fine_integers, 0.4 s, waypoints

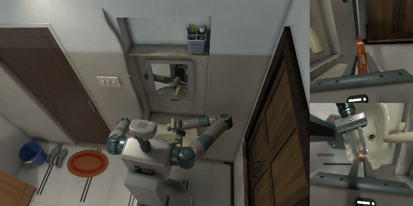R 388 -126 1005, 1 0 -100, 100 -6 1, 17. L 387 -121 927, 38 -93 0, -92 -37 6, 35. Base. Camera -476 -379 2827, 54 25 -80, 24 -96 -14
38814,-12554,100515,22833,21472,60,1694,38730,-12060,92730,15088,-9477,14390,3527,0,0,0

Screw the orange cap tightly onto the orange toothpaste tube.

38805,-12562,100495,27569,15046,131,1199,38689,-12073,92767,15078,-9474,14393,3157,-7,24,-3
